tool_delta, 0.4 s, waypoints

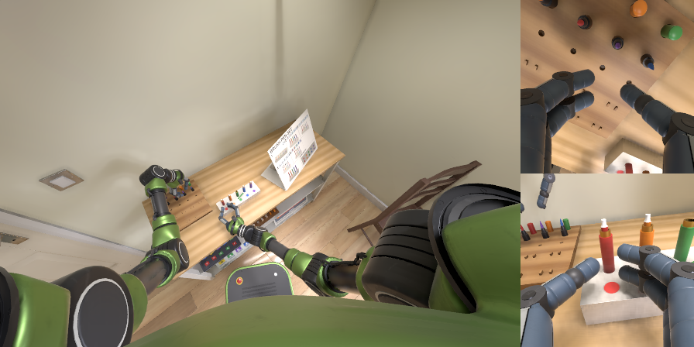R -182 871 346, -53 9 84, 85 0 53, 17, tips 0 -16 143, 12 18 145, -12 18 145. L -415 834 427, -4 100 -5, 49 6 87, 24, tips 0 21 145, 12 -20 146, -12 -20 146. Base. Camera 939, 0 84 54, 100 0 0

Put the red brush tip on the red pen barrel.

R500500500500500500506t500496503i500502502m500502502 L554465531502497470501t500500500i500499500m500500500 B500500500
